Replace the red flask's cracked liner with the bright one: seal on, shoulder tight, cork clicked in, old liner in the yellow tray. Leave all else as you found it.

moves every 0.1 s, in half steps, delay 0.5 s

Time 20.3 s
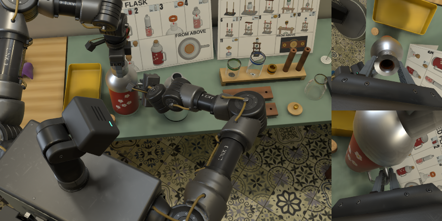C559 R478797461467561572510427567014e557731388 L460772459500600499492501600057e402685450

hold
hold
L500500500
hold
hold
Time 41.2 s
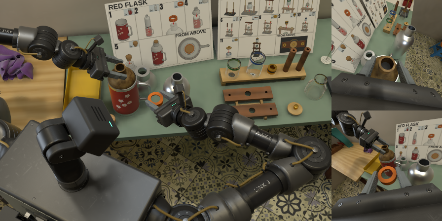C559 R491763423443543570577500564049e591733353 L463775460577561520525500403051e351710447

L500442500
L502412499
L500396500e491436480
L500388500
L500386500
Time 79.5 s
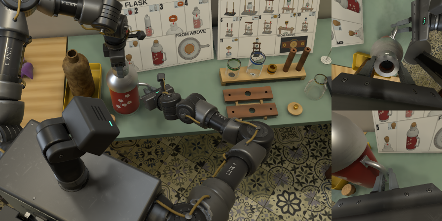C559 R483807461458557571586500550012e564754377 L460773459500600500502500400058e404678446

L499498498500566500500
L499498498500566500500
L501498497500564500500
R500500500500500500500 L500500500500496500500
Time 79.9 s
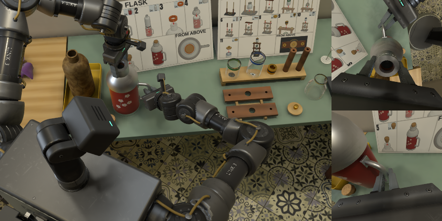C559 R483807461458557571586500550012e564754377 L460773459500600500453500412058e405678446

R500500500
hold
hold
hold
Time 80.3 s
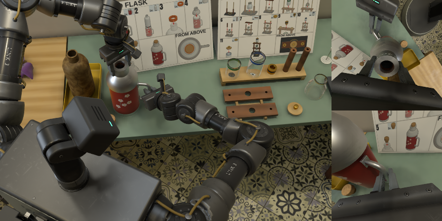C559 R483807461459557571587500550012e564754377 L460773460500600500420500440057e405678446

L498500501502512499500
L498500501500530500500
L500500500500546500500
L500500500500550500500
L501500497500548500500
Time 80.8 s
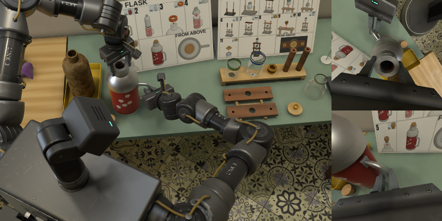C559 R483807461458557571586501550012e564754377 L460773459500600500423500436057e405678446

L499498498500542500500
L501500496500528500500
hold
L498502494496510501500
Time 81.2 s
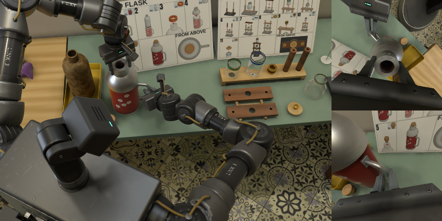C559 R483807460459557571587500550012e564754377 L460773460500600500412500453058e405678446

L498502494
hold
L500500500500500500500
hold
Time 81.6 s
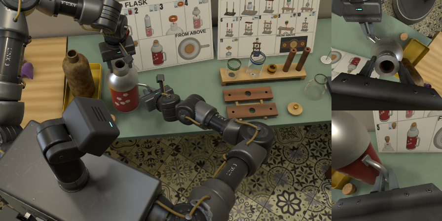C559 R482807460459557571587500550012e564754377 L461773460501600502405501470058e405677445

hold
hold
hold
L500500500500500500500
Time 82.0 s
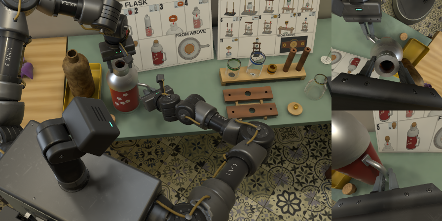C559 R482807460459557571586500550012e564754377 L461773460501600502405501470057e405677445

hold
hold
hold
hold
L499500498500500500524
